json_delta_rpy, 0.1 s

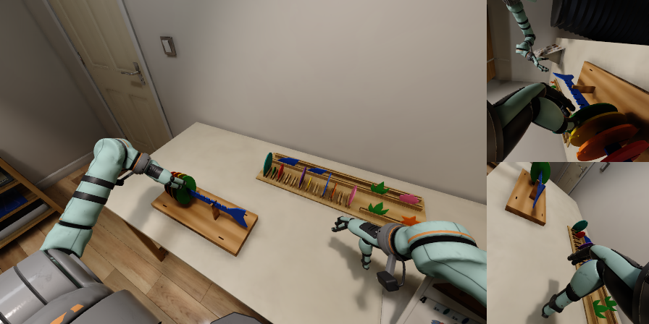R 421 -60 913, 0 0 -100, 64 77 0, 81, tips 13 -11 103, 18 88 105, 3 89 106. L 363 460 930, 51 -5 -86, 1 100 -5, 12, tips 13 -27 104, 18 -52 105, 3 -51 105. Base. Head 30 37. Camera 123 45 1395, 62 40 -67, 50 -87 -5

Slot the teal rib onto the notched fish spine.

{"left": {"position": {"x": -2.3, "y": -0.5, "z": 4.5}}}
